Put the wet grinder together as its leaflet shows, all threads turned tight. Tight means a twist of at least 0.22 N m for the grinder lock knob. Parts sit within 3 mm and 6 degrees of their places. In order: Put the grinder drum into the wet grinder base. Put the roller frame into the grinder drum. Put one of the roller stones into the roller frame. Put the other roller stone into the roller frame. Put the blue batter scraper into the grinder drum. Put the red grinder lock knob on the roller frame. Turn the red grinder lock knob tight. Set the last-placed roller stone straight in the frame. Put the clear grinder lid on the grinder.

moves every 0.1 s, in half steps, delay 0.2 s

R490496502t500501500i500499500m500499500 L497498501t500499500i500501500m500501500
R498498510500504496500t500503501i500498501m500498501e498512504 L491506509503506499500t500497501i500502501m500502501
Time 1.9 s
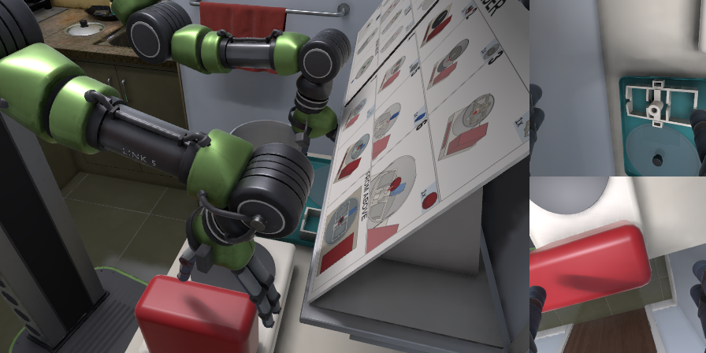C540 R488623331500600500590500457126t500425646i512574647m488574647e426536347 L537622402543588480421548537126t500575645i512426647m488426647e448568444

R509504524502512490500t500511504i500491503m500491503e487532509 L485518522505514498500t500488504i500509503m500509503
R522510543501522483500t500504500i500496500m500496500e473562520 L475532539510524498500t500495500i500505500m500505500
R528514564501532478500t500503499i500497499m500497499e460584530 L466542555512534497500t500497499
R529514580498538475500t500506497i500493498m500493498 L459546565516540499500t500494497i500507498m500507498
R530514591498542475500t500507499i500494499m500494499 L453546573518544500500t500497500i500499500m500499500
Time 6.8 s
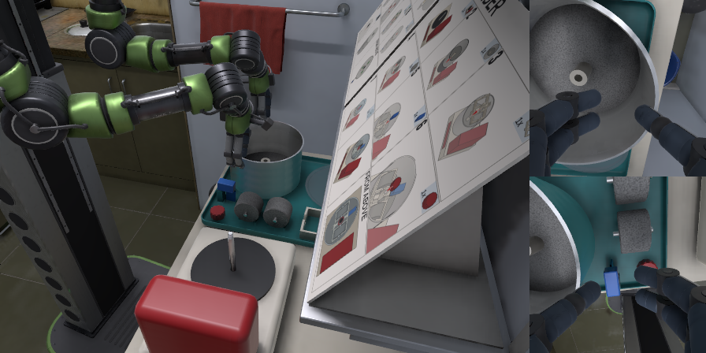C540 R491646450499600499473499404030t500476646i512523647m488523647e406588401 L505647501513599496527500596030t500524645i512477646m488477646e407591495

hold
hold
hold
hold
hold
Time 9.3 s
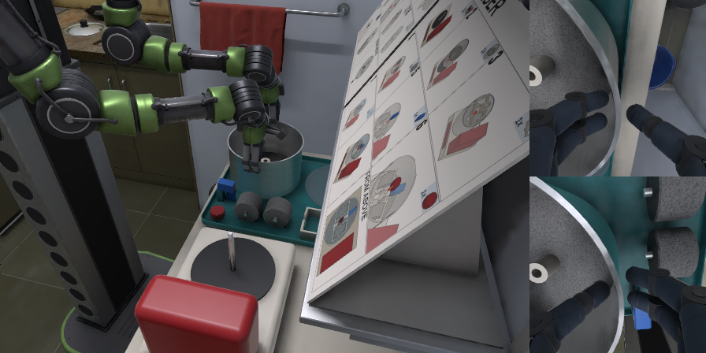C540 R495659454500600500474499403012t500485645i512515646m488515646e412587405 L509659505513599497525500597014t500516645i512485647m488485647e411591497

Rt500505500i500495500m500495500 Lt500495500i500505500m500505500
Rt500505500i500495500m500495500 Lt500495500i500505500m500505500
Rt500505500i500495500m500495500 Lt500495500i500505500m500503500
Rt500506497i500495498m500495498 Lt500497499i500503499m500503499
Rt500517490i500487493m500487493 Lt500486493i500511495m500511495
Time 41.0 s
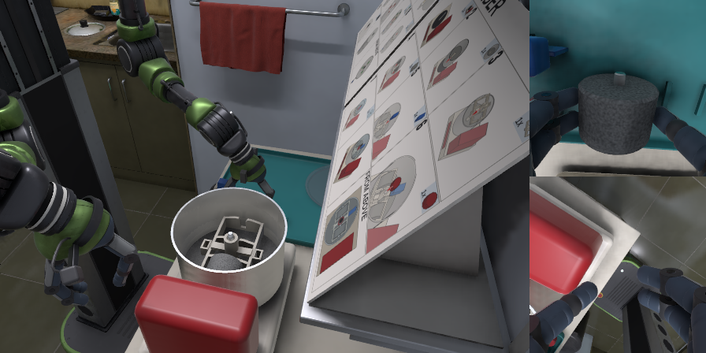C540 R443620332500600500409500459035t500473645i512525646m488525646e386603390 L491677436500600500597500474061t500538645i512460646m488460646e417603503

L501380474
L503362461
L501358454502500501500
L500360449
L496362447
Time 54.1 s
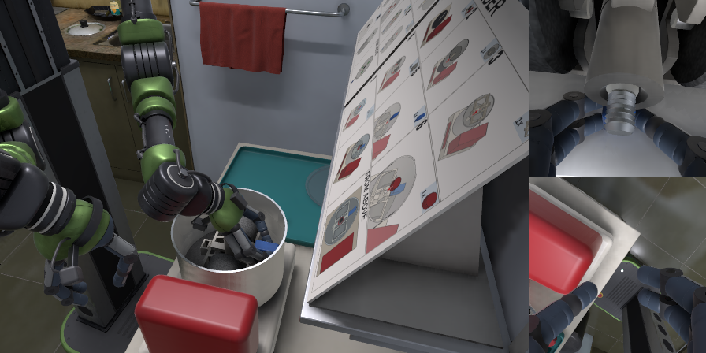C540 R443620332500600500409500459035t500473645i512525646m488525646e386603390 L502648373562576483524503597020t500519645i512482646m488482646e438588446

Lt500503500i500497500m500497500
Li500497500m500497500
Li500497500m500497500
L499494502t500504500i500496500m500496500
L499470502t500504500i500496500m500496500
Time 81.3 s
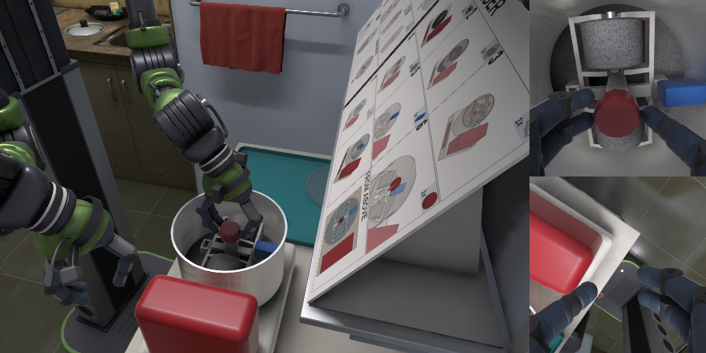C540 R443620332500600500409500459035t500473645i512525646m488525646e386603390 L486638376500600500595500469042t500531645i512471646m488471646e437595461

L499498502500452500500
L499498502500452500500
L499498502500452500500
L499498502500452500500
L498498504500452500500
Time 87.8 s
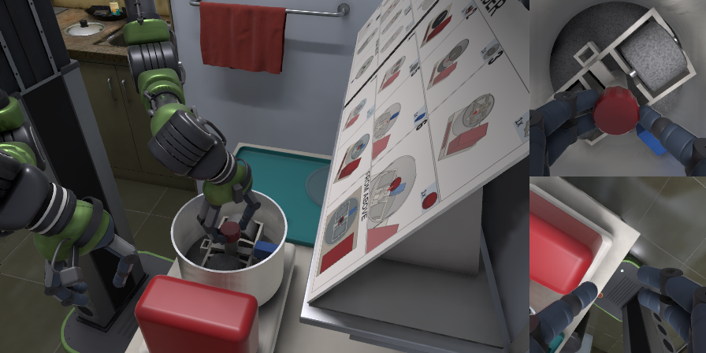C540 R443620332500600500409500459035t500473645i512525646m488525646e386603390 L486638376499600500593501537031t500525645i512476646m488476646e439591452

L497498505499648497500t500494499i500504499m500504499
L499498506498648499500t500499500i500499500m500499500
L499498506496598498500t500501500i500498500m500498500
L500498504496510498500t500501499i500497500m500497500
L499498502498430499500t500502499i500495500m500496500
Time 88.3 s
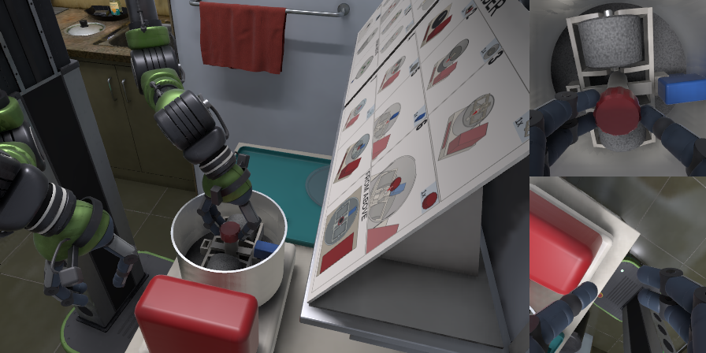C540 R443620332500600500409500459035t500473645i512525646m488525646e386603390 L486638377499600501577501436035t500527645i512475646m488475646e437597465

L498498499499382497500t500502500m500496500
L500496500499380497500t500502500i500497500
L500496500499402497500m500498500
L502496501499426497500i500499500
L501498503501442498500m500499500
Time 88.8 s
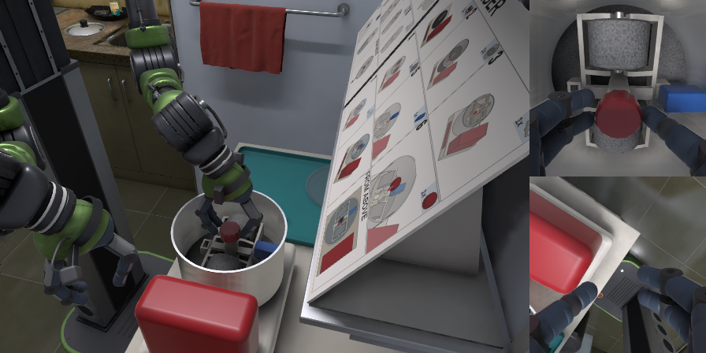C540 R442620332500600500409500459035t500473645i512525646m488525646e386603390 L485638377499600500599501486042t500530645i512471646m488471647e438594458

L501498503501448498500
L498498504500452500500
L497498501500436500500t500496500i500505500m500505500
L497498501500408500500
L499498502500428500500t500496500m500505500
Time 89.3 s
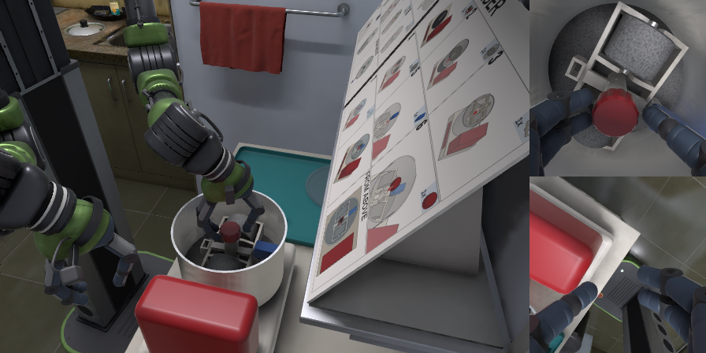C540 R443620332500600500409500459035t500473645i512525646m488525646e386603390 L486638377500600500596500527043t500531645i512470646m488470647e439591452

L501498503500500500500t500496500i500504500m500505500
L500498504500574500500t500499500i500501500m500501500
L499498506500620500500t500496499i500503499m500504499
L499498506501638498500t500492498i500507498m500506498
L500498504499644497500t500491497m500506498
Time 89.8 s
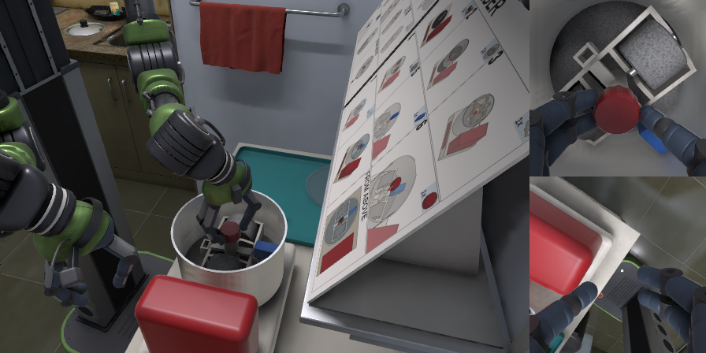C540 R443620331500600500409500459035t500473645i512525646m488525646e386603390 L486638376499600500593501536034t500527645i512475647m488476647e439591452

L500498504499646497500t500496499i500502500m500503499
L500498504498646499500t500501500i500498500m500499500
L500496504496598498500t500502500i500496500m500498500
L500496504496510498500t500503500i500495500m500496500
L499498502498430499500t500504500i500495500m500496500
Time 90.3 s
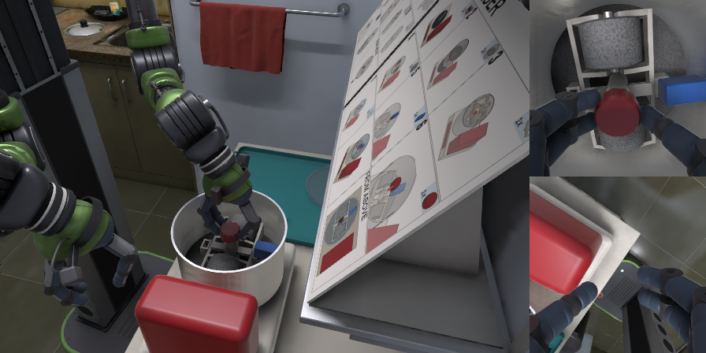C540 R443620332500600500409500459035t500473645i512525646m488525646e386603390 L486638376499600502581502441034t500527645i512476646m488476646e437597465

L498498499498382499500
L499498497499378497500
L501498498499400497500i500498500m500498500
L502496501499426497500
L501496503501442498500t500500501i500499501
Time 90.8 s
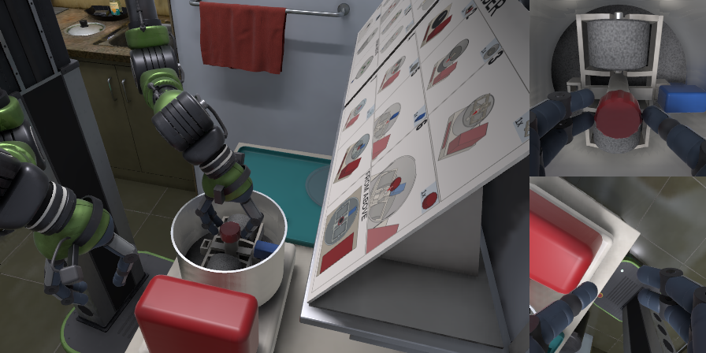C540 R442620332500600500409500459035t500473645i512525646m488525646e386603390 L486638377499600500599501486043t500531645i512471646m488471646e438594458

L498496504501450498500
L498498504500452500500
L496500503500436500500t500495500i500505500m500504500
L499498502500406500500
L499498502500428500500t500494500i500506500m500504501
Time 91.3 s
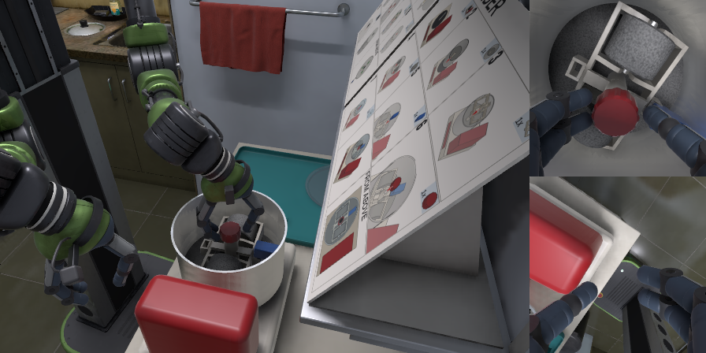C540 R443620332500600500409500459035t500473645i512525646m488525646e386603390 L486638377500600500596500527044t500531646i512469647m488470646e439591452

L501498503500500500500t500495500i500505500m500504500
L498500504500574500500t500499500i500501500m500501500
L498498504500620500500t500496499i500503499m500502499
L497498505501638498500t500492497i500506498m500505498
L500496504499644497500t500490497i500507498m500506498
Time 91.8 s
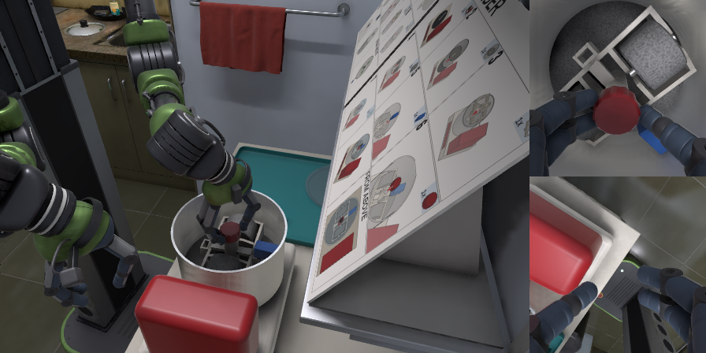C540 R443620331500600500409500459035t500473645i512525646m488525646e386603390 L486638376499600500593501536034t500526646i512475647m488475647e439591453

L499498502498646499500t500495499i500502500m500503500
L499498502498646499500t500501501i500498501m500499501
L499496502496598498500t500502500i500497500m500498500
L498496504496510498500t500503500i500496500m500496500
L498498504498430499500t500504500i500495500m500495500
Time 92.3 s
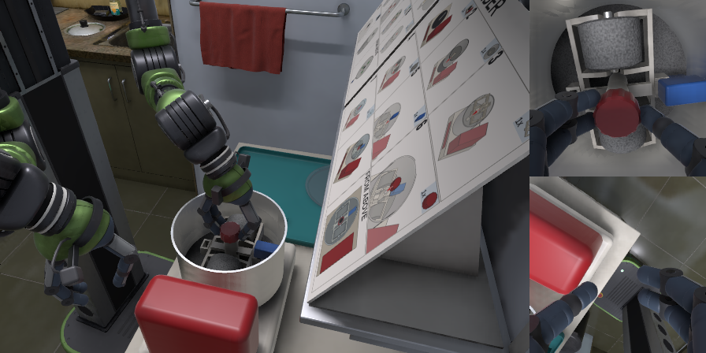C540 R443620332500600500409500459035t500473645i512525646m488525646e386603390 L486638376499600502581502441034t500527646i512476647m488475647e437597465

L497498501498380499500t500504500i500495500
L501498498499378497500
L501496498500400496500
L502496501499426497500
L501496503501442498500t500499500
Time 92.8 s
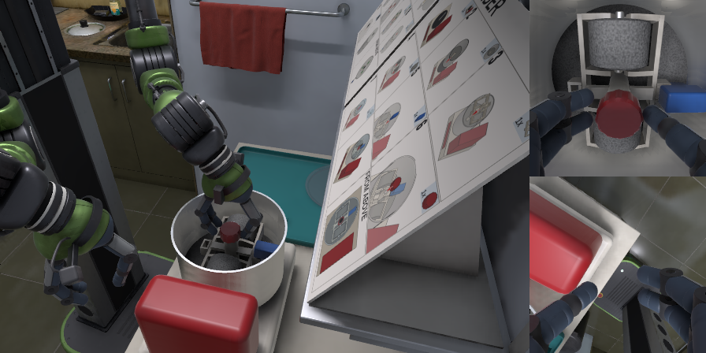C540 R442620332500600500409500459035t500473645i512525646m488525646e386603390 L485638377499600500599501486045t500532646i512470647m488470647e438594458

L500498504500450500500
L498498504500452500500
L498498504500436500500t500494499i500505500m500505500
L499498502500406500500
L499498502500428500500t500494500i500505500m500505500
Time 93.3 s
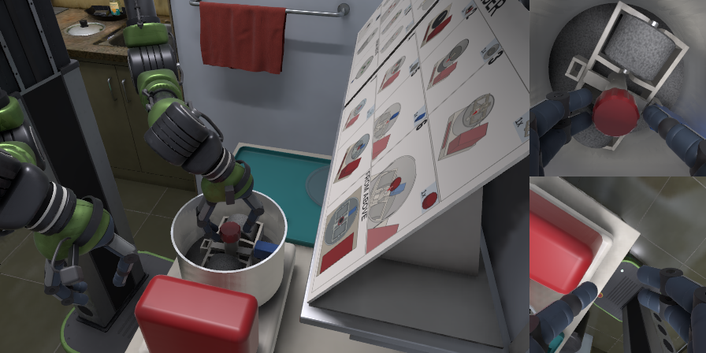C540 R443620332500600500409500459035t500473645i512525646m488525646e386603390 L486638377500600500596500527044t500531646i512469647m488470647e439591452

L499498502500500500500t500495500i500505500m500505500
L498500504500574500500t500499500i500501500m500501500
L498498504500622500500t500495498i500503499m500503499
L497498505501638498500t500491497i500506498m500505498
L500498504499644497500t500490497i500507498m500506498
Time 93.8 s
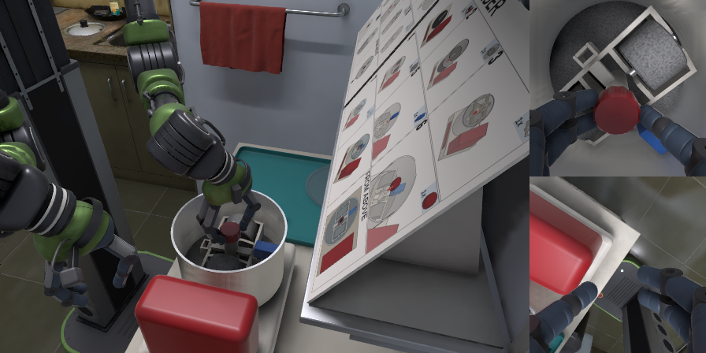C540 R443620331500600500409500459035t500473645i512525646m488525646e386603390 L486638376499600500593501536034t500526646i512475647m488475647e439591453

L498498504499646497500t500495499i500502500m500503500
L500498504498648499500t500501500i500499500m500499500
L500498504496598498500t500502500i500497500m500498500
L500498504496510498500t500503500i500496500m500496500
L499498502498430499500t500504500i500494500m500496500
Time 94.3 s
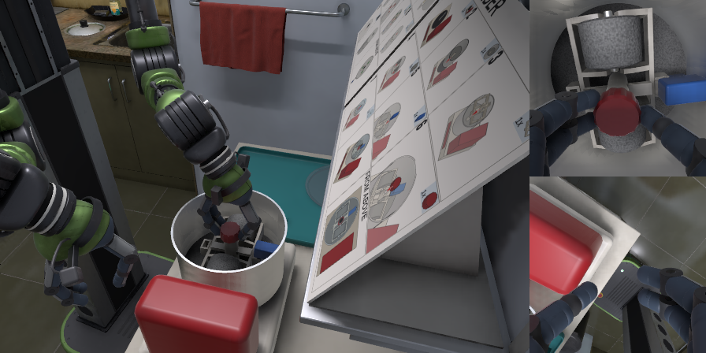C540 R443620331500600500409500459035t500473645i512525646m488525646e386603390 L486638376499600502581502441034t500527645i512476646m488475647e437597465

L498498499499382497500m500496500
L501496498499378497500
L500496500499400497500m500498500
L502496501499426497500
L499496502501442498500
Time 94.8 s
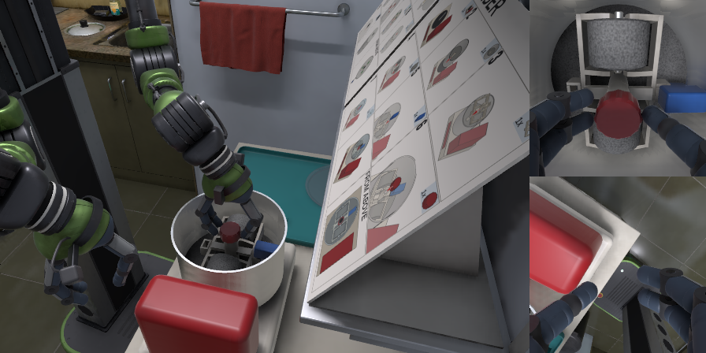C540 R442620332500600500409500459035t500473645i512525646m488525646e386603390 L486639377499600500599501486044t500531645i512470646m488470646e438594458

L498498504501450498500
L498498504500452500500
L498500504500436500500t500495500i500504500m500505500
L499498502500406500500
L499498502500404500500t500495500m500505500
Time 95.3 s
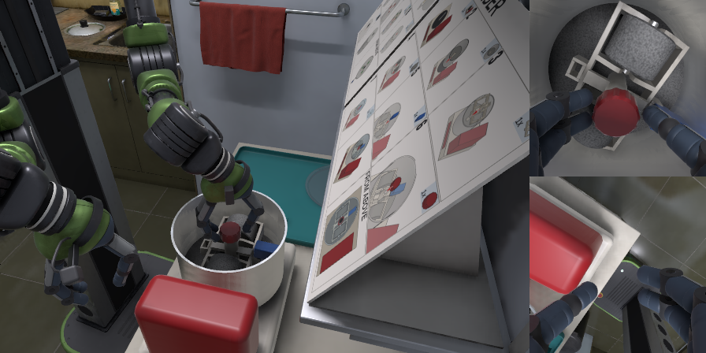C540 R443620332500600500409500459035t500473645i512525646m488525646e386603390 L486638377500600500596500527044t500531645i512470646m488470646e439591452

L501496503501432498500t500495500i500504500m500505500
Lt500500501i500504500
Lt500501500i500500501m500500501
Lt500496499i500502500m500503499
Lt500491497i500505499m500506498
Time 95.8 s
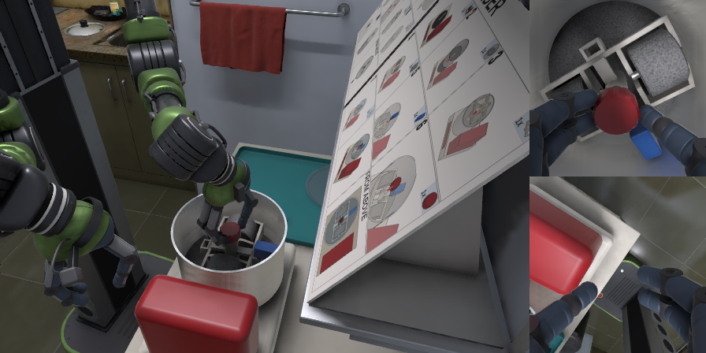C540 R443620331500600500409500459035t500473645i512525646m488525646e386603390 L486638376501600500573500568035t500527646i512474646m488475647e442586445

Lt500487496i500509498m500510497
L499498502499506502500t500479492i500516495m500517494
L499498502499512502500t500474489i500521493m500522492
L499498502500516500500m500522492
L499498502500518500500i500521492m500523492
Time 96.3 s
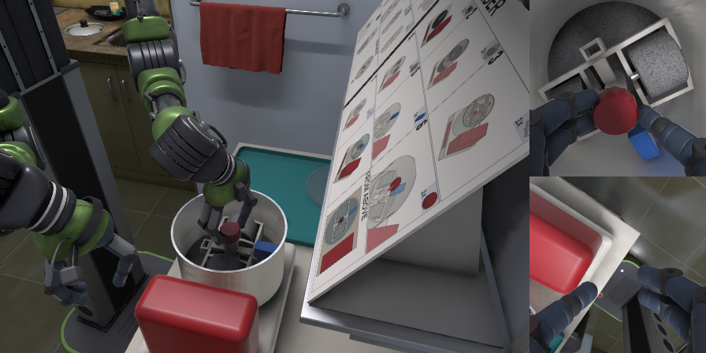C540 R443620332500600500409500459035t500473645i512525646m488525646e386603390 L486638377500600500574500567031t500523645i512475646m488476646e442586446

L497498501500518500500
L498498504500518500500
L498498504500520500500
L498496504500524500500
L498496504500528500500
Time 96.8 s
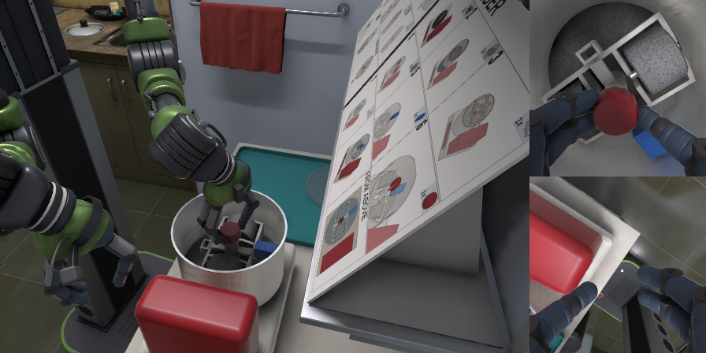C540 R443620332500600500409500459035t500473645i512525646m488525646e386603390 L486638376500600500582500558030t500523644i512476646m488476646e441588447

L498498504498532499500
L498498504498538499500
L498496504500544500500
L498496504501548498500
L498498504501550498500
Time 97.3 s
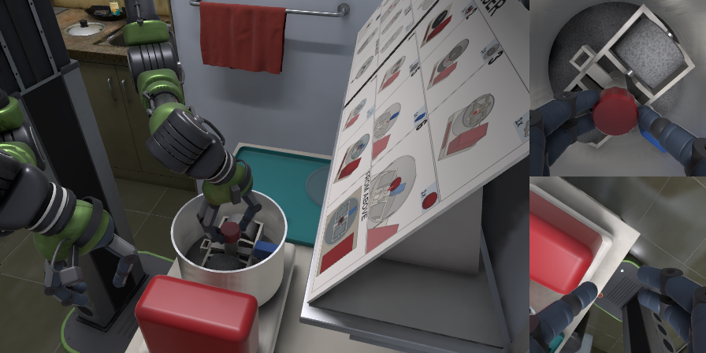C540 R443620332500600500409500459035t500473645i512525646m488525646e386603390 L486638376500600500592500539030t500523644i512476646m488476646e440590451

L498496504500550500500
L498498504500550500500
L498496504500550500500
L497496505498550499500
L497496505498550499500
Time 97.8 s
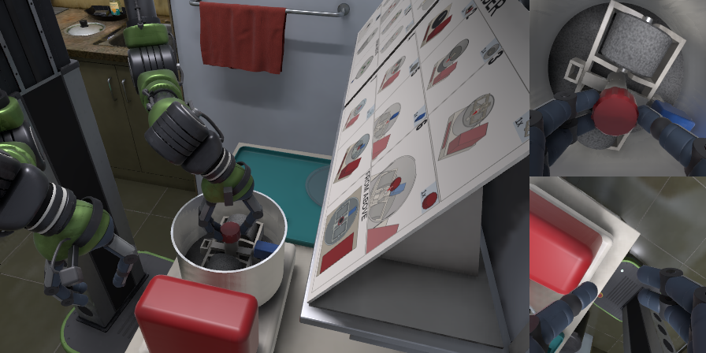C540 R443620332500600500409500459035t500473645i512525646m488525646e386603390 L486638376500600501600500505030t500523644i512476646m488476646e438593456

L497496505498548499500
L497496505500548500500
L497496505500550500500
L497496505500550500500
L497496505500548500500
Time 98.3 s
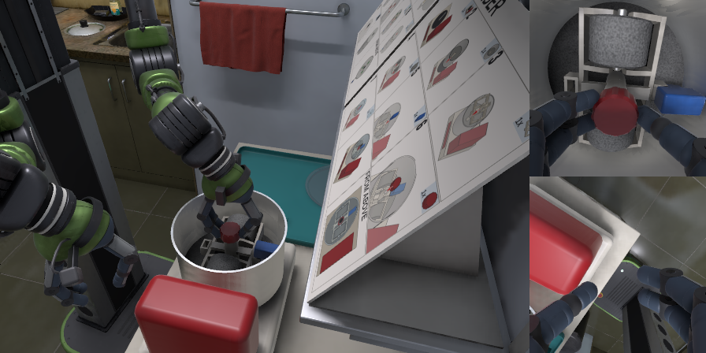C540 R443620331500600500409500459035t500473645i512525646m488525646e386603390 L486638376500600500596500471030t500523644i512476646m488476646e437596461

L497496505500540500500
L497496505500530500500
L497496505500522500500
L499496506500518500500
L499496506500516500500
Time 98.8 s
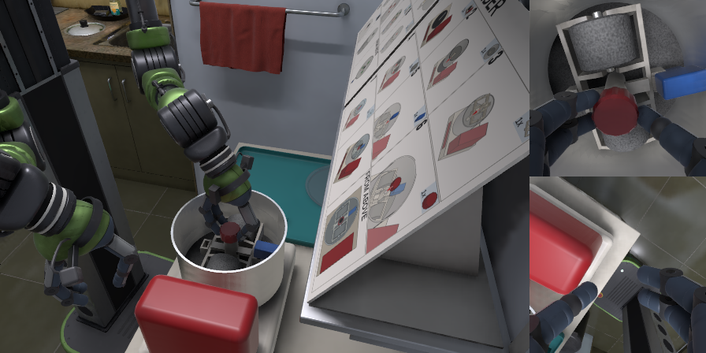C540 R443620332500600500409500459035t500473645i512525646m488525646e386603390 L486638376500600500584500445030t500523644i512476646m488477646e437597464

L499496506500516500500
hold
hold
hold
hold
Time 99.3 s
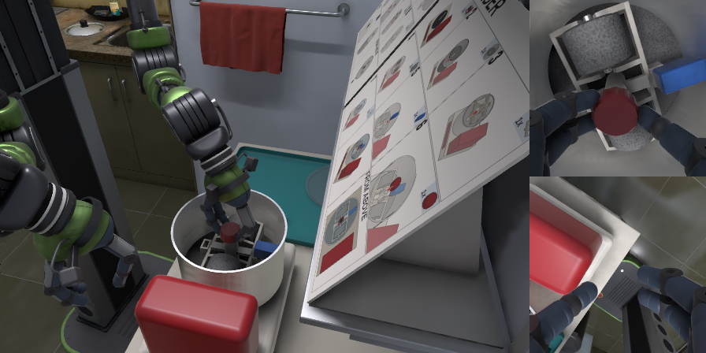C540 R443620331500600500409500459035t500473645i512525646m488525646e386603390 L486638376500600500578500437030t500523644i512476646m488477646e437597465

L497496505t500480493i500516496m500517495
L498494504t500493498i500505499m500506499
Lt500501500i500499500m500499500
Lt500502500i500498500m500498500
L498498504t500502500i500497500m500497500
L498500504500496500500t500503500i500496500m500496500
L498502504500468500500t500505500i500496500m500495500
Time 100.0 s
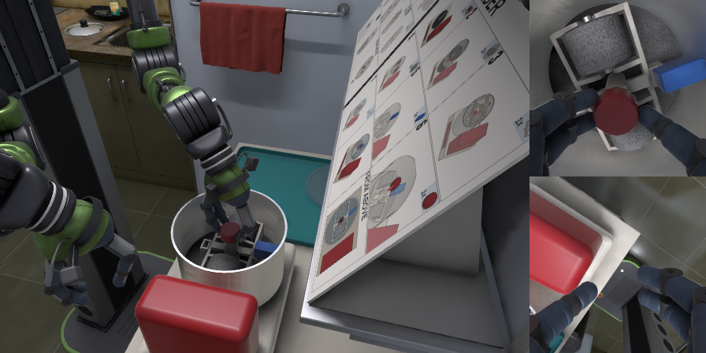C540 R443620332500600500409500459035t500473645i512525646m488525646e386603390 L486638376500600500577500436035t500527645i512474646m488474647e437597465

L499500502500436500500t500501500i500504500m500505500
L499498502500410500500t500501500i500504500m500505500
L499498502498406499500t500501500i500505500
L500498500498428499500i500504500m500500499
Li500501500m500501499
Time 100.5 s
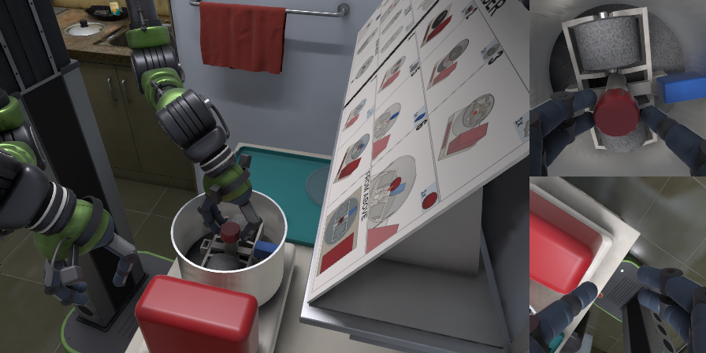C540 R443620332500600500409500459035t500473645i512525646m488525646e386603390 L486638376499600501594501466038t500530645i512475646m488475647e437595460

Lt500492499i500505499m500507499
L499498502t500481495i500513496m500515496
Lt500472489i500522492m500523492
Lt500473488i500523491m500525490
Lt500472488i500524491m500526490
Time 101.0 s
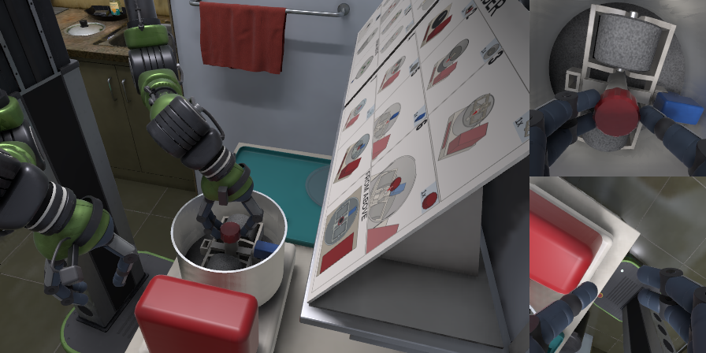C540 R443620332500600500409500459035t500473645i512525646m488525646e386603390 L486638376500600500600500490031t500525644i512477646m488476646e438594458

hold
L499496502501504498500
L499496502501508498500
L499496502500514500500
L499496502498518499500
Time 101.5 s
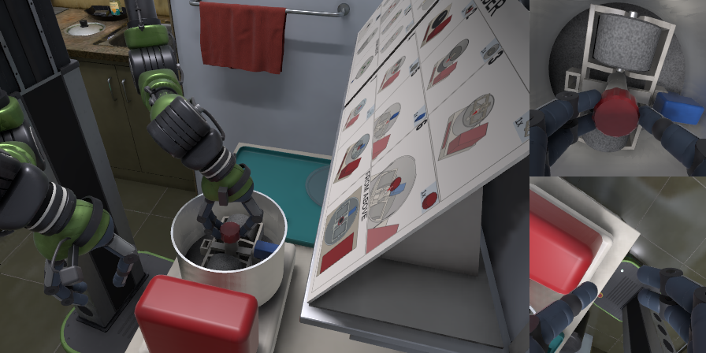C540 R443620332500600500409500459035t500473645i512525646m488525646e386603390 L486639376500600500599500489030t500524644i512478646m488477646e438594458

L499496502498518499500
L499496502498518499500
L499496502500520500500
L499496502501522498500
L499496502501526498500
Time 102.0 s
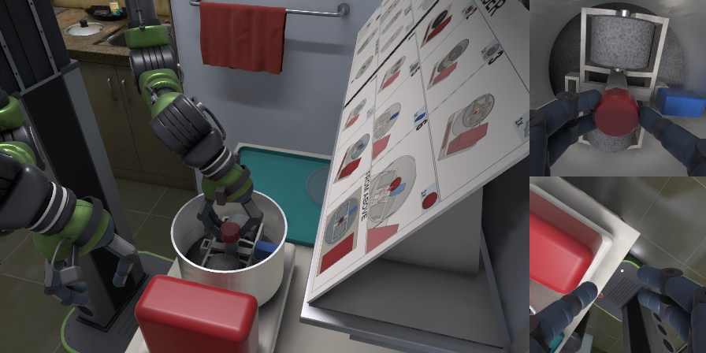C540 R443620332500600500409500459035t500473645i512525646m488525646e386603390 L486639376500600500597500477030t500524644i512478646m488477646e437595460

L499496502498530499500
L499496502498536499500
L499496502498542499500
L499496502498542499500
L499496502500534500500
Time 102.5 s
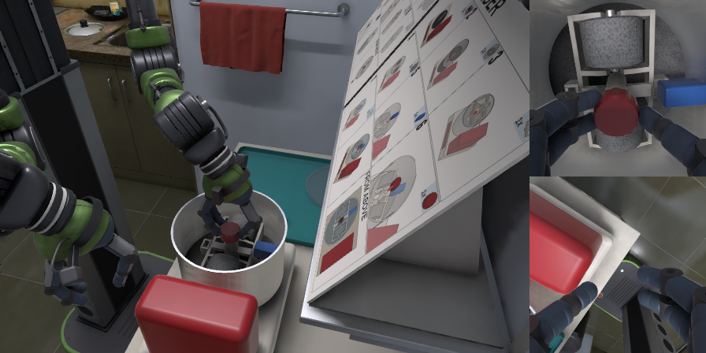C540 R443620332500600500409500459035t500473645i512525646m488525646e386603390 L486639376500600500590500456029t500524644i512478646m488477646e437596463

L499496502500526500500
L499496502500520500500
L498498504500494500500
hold
hold
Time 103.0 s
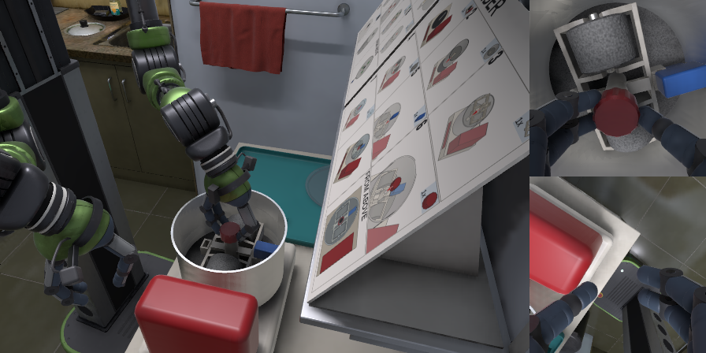C540 R443620332500600500409500459035t500473645i512525646m488525646e386603390 L486639376499600500582501442029t500524644i512478646m488477646e437597464

hold
hold
L499498502498510499500t500476491i500522492m500524492
L499498502498518499500t500473489i500524491m500526490
L499498502498524499500t500476490i500522491m500524491
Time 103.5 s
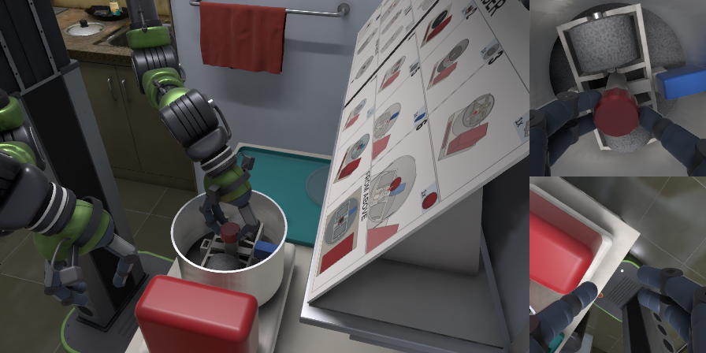C540 R443620332500600500409500459035t500473645i512525646m488525646e386603390 L486639376499600500584501445030t500524644i512478646m488477646e437597464

L499498502500526500500t500475490i500523492m500524491
L499498502500520500500t500474489i500524491m500525490
hold
hold
hold
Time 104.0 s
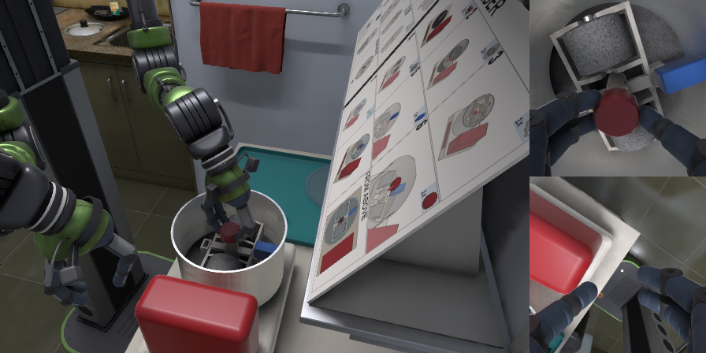C540 R443620332500600500409500459035t500473645i512525646m488525646e386603390 L486639376499600500576501435029t500524644i512478646m488478646e437597465

hold
Lt500486496i500512496m500513496
L498496504t500499500i500501500m500501500
Lt500501500i500499500m500499500
Lt500502500i500498500m500497500
Lt500503500i500497500m500497500
L499494502t500499500i500501500m500501500
L499472502t500506500i500493500m500493500
L500452504500498500500t500504501i500494500m500494500
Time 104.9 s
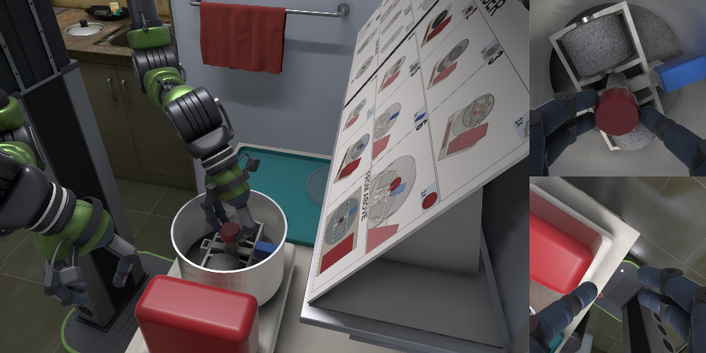C540 R443620332500600500409500459035t500473645i512525646m488525646e386603390 L486638376500600500575500434036t500528644i512474646m488474647e437597465

L504450511500490500500t500508501i500490500m500490500
L507466519500480500500t500503501i500496500m500496500
L509490533500468500500t500509500i500491500m500491500
L512510545500458500500t500504500i500496500m500496500
L511524556499452497500t500511500i500489500m500489500
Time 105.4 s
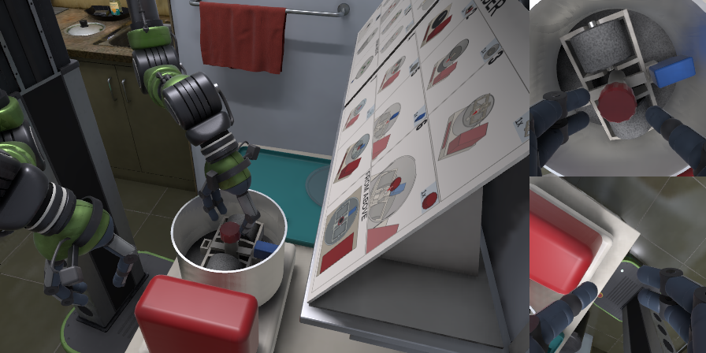C540 R443620332500600500409500459035t500473645i512525646m488525646e386603390 L487631378500600500579500439051t500535645i512466646m488466647e438597465

L509532562499452497500t500504500i500496500m500497500
L505534555499454497500t500507500i500493500m500493500
L502536543498460499500
L501546527500472500500
L500558513
